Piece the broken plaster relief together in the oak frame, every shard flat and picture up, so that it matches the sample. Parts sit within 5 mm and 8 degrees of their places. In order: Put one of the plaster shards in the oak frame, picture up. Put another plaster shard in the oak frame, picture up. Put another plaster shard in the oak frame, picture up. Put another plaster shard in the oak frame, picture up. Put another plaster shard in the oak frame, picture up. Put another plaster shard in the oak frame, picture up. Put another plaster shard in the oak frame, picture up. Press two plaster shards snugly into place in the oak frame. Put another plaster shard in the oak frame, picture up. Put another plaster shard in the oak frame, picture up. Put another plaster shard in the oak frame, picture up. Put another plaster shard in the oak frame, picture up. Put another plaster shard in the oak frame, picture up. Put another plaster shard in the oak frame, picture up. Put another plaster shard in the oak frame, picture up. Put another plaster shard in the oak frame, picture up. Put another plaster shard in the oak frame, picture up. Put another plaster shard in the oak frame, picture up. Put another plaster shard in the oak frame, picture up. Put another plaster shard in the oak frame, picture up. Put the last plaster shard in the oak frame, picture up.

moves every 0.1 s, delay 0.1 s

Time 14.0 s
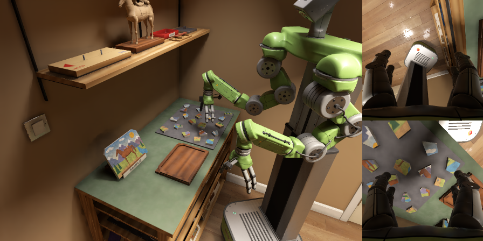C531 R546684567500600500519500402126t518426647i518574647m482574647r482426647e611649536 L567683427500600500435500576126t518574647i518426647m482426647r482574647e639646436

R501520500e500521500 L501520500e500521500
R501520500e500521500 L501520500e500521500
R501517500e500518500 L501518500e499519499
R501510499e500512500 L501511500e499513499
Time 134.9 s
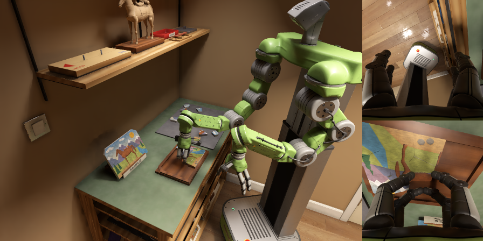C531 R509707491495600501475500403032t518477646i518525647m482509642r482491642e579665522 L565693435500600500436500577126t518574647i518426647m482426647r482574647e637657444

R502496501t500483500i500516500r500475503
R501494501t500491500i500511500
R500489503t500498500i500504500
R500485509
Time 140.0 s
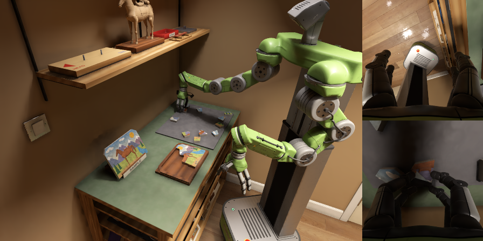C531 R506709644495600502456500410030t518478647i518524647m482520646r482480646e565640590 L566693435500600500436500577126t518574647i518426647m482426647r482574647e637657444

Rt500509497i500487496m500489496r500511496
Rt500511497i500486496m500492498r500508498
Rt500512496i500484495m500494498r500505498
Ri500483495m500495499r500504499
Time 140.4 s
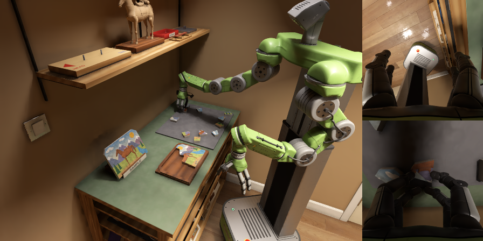C531 R506710644495600502456500410030t518478647i518523646m482509643r482491642e565640590 L566693435500600500436500577126t518574647i518426647m482426647r482574647e637657444

R502501499t500513495i500482494m500496498r500504498
R502494499t500514495i500480493m500496498r500504498
R501486496t500515495i500479493m500496498r500505498
R500474484t500516495i500477492m500495498r500506498
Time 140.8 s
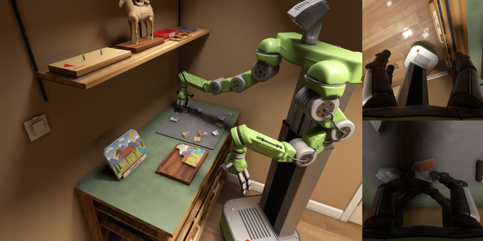C531 R506707644495600502456500410030t518478647i518523647m482506641r482493641e566641589 L565693435500600500436500577126t518574647i518426647m482426647r482574647e637657444

R500470469t500517494i500476491m500494497r500507497
R499479453t500518493i500475490m500493497r500507497
R497491440500501499500i500473489m500491496r500508496
R496499435t501519492i500472488m500490495r500509495
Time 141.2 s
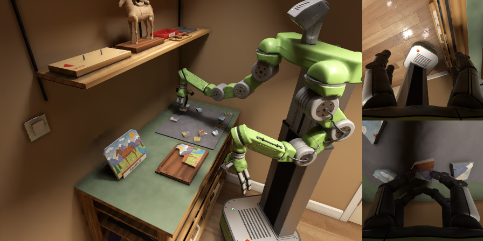C531 R506699625495600503455500411029t518478647i518524647m482506641r482494641e569650577 L566693435500600500436500577126t518574647i518426647m482426647r482574647e637657444

R496500435
R496500435
R497499434
R497499435499501500500
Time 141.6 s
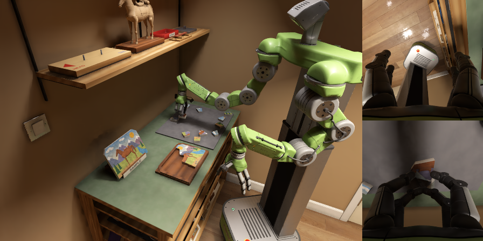C531 R504699598495600503455501411029t519478647i518524647m482506641r482494641e573658563 L565693435500600499436500577126t518574647i518426647m482426647r482574647e637657444

R497500434
R496500434
R496500435
R496499435499501499500
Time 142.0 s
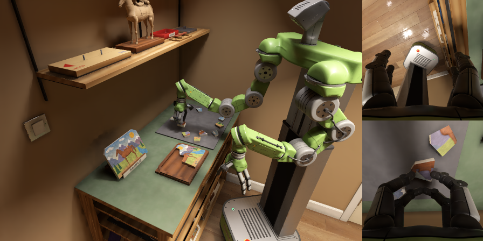C531 R502699571495600503454501411029t519478647i518524647m482506641r482494641e576662551 L566693435500600500436500577126t518574647i518426647m482426647r482574647e637657444

R497499435
R497499435
R497499435
R496499436499501500500
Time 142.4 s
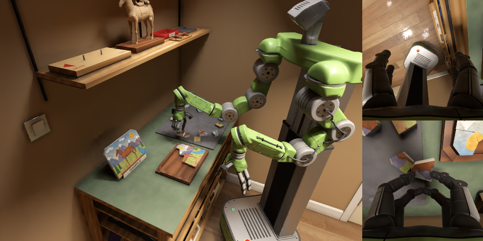C531 R501699543496600503453501412029t519478647i518524647m482506641r482494641e576663541 L566693435500600500436500577126t518574647i518426647m482426647r482574647e637657444

R496499436
R497500437
R497499438
R497499444
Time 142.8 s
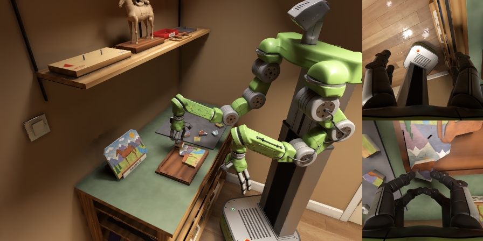C531 R499699516496600503452501412029t519478647i518524647m482506641r482494641e573662530 L565693435500600500436500577126t518574647i518426647m482426647r482574647e637657444

R498499453499501501500
R499500464
R499501474
R500501485
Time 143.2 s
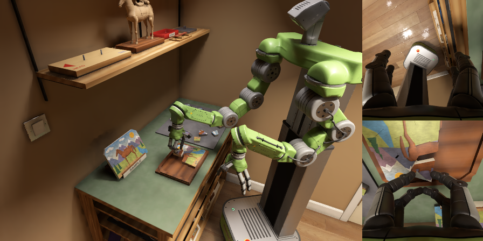C531 R498700499496600503451501413029t519478647i518524647m482506641r482494641e570660523 L566693435500600500436500577126t518574647i518426647m482426647r482574647e638657444

R500502493
R501503498
R501503500
R501502501
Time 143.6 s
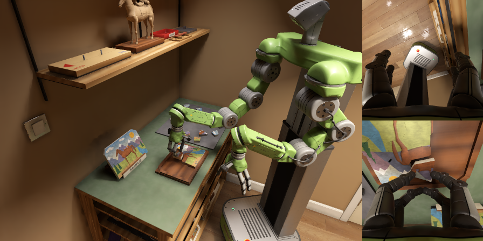C531 R498701497495600502451500413029t519478647i518524647m482506641r482494641e570660522 L566693435500600500436500577126t518574647i518426647m482426647r482574647e638657444

R501501501
R501501500
hold
hold
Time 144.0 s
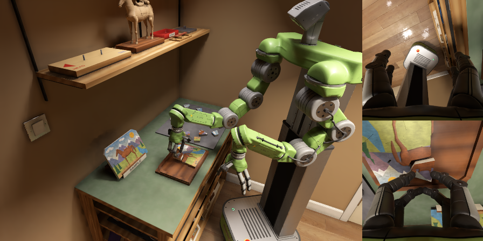C531 R498702497495600502451500413029t519478647i518524647m482506641r482494641e570661522 L566693435500600500436500577126t518574647i518426647m482426647r482574647e637657444

hold
R501499501
hold
R501499502
hold
R501500502
hold
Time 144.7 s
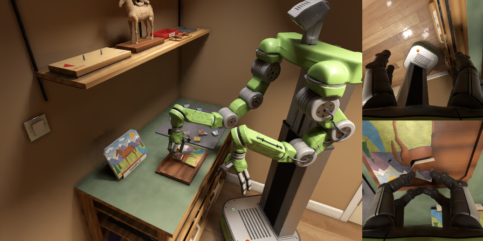C531 R498702497495600502451500413029t519478647i518524647m482506641r482494641e570661523 L566693435500600500436500577126t518574647i518426647m482426647r482574647e637657444

hold
hold
R501501501
R501504501
R501506501
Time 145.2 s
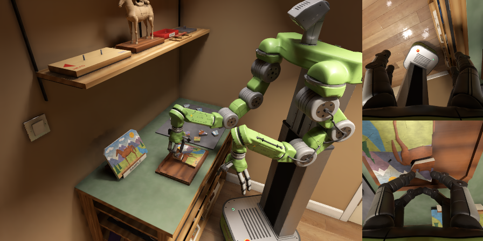C531 R498703498495600502451500413029t519478647i518524647m482506641r482494641e571661523 L566693435500600500436500577126t518574647i518426647m482426647r482574647e637657444

R500507501
R501507501
R504505502
R506503504
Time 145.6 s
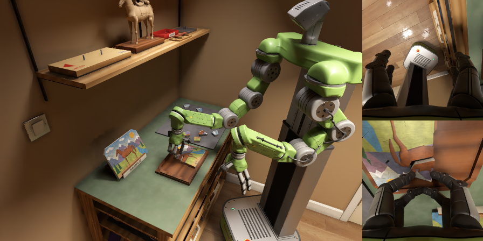C531 R498706498496600502451500413029t519478647i518524647m482506641r482494641e571662523 L565693435500600500436500577126t518574647i518426647m482426647r482574647e637657444

R506502504
R504501503
R502500502
hold
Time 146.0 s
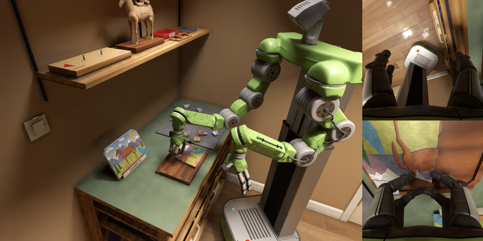C531 R500707499495600502451499413029t519479646i518524647m482506641r482494641e573663524 L566693435500600500436500577126t518574647i518426647m482426647r482574647e638657444

hold
Rt500516494i500474490m500494497r500506497
R501499501t500505497i500488495m500508502r500493502
R501498501t500491500i500505499m500523505r500477505
R501497501t500486500i500511499m500528505r500472505
R502496501t500485501i500513500
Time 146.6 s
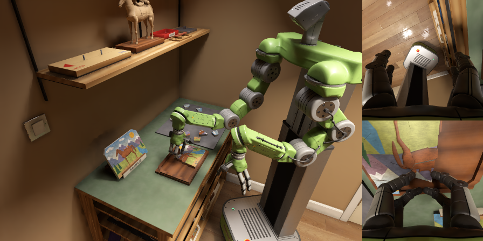C531 R500706499495600502451500413033t519476646i518525646m482517644r482483644e573663524 L565693435500600500436500577126t518574647i518426647m482426647r482574647e638657444

R502494501t500492500i500509500
R502489503500498500500t500498500m500505500
R503485509500494500500i500500501
R508485526500483500500
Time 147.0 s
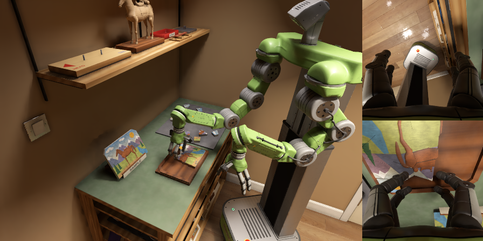C531 R500703500495600502453500412055t519465646i518536646m482534646r482466646e573662525 L566693435500600500436500577126t518574647i518426647m482426647r482574647e637657444

R513488545501471499500
R517492558501463499500i500499500
R519496562500460499500
R518499558500463500500
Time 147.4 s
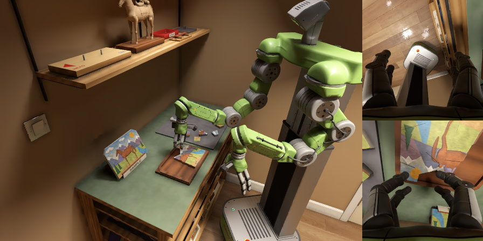C531 R506699519495600500495500400054t519465646i518535647m482535646r482466646e581664535 L566693435500600500436500577126t518574647i518426647m482426647r482574647e637657444

R515500549501468500500
R511500537501475499500
R508500527501481499500
R505499517501489500500
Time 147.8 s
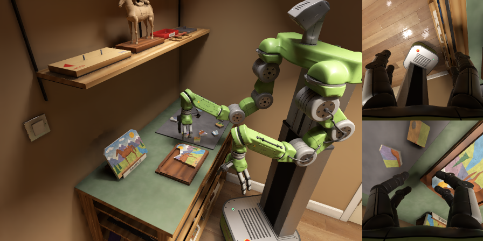C531 R511699539495600497538499407054t519465646i518535647m482535646r482466646e586663541 L566693435500600500436500577126t518574647i518426647m482426647r482574647e637657444

R503499510501494500500
hold
R502500501
hold
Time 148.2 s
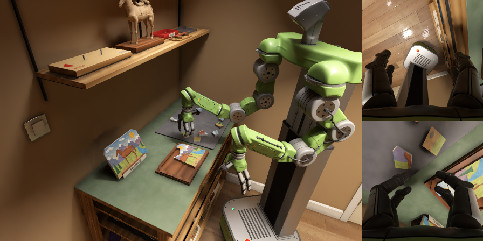C531 R512699542495600498546500411054t519465646i518535647m482535646r482466646e587662541 L566693435500600500436500577126t518574647i518426647m482426647r482574647e637657444

R501499500
B500501500
B501507500
B501519499
